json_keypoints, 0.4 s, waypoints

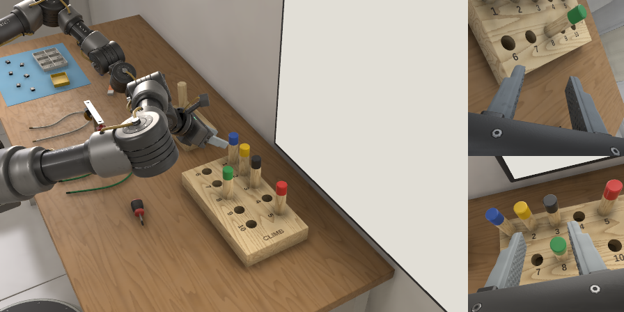R 637 -265 270, 75 -2 -66, -3 -100 0, 46. L 591 -63 186, 29 -79 -54, -60 -59 54, 46. Base. Camera 42 -1280 1182, 41 65 -64, 84 -54 0
{"right": {"points": [546.5, -262.7, 348.7, 637.7, -232.0, 269.7, 635.9, -298.4, 269.7]}, "left": {"points": [556.0, 31.9, 251.1, 570.9, -82.2, 203.8, 610.4, -43.6, 168.6]}, "base": [0.0, 0.0, 0.000]}

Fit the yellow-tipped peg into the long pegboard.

{"right": {"points": [544.1, -265.4, 353.8, 635.0, -235.0, 274.5, 633.1, -301.3, 274.6]}, "left": {"points": [557.0, 35.0, 256.6, 571.3, -79.2, 209.5, 610.8, -40.8, 174.0]}, "base": [0.2, 0.0, 0.000]}
